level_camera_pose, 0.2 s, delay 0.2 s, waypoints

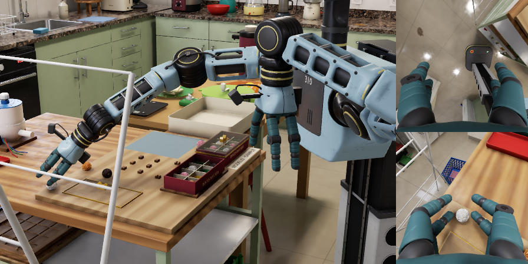R -422 642 1471, -70 72 -3, -5 0 100, 34, tips 18 -25 131, 19 25 131, -19 25 131, -19 -25 131. L 146 395 1019, 0 100 0, -23 0 97, 112, tips 19 66 131, 19 -66 131, -19 -66 131, -19 66 131. Base. Camera 708, 0 33 94, 100 0 0
R395661618430572497495500600034t500500500i500500500m500500500r500500500 L536599505500600500477500597112t500500500i500500500m500500500r500500500 B500500500

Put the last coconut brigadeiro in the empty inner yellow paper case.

R395665618430572497495500600033
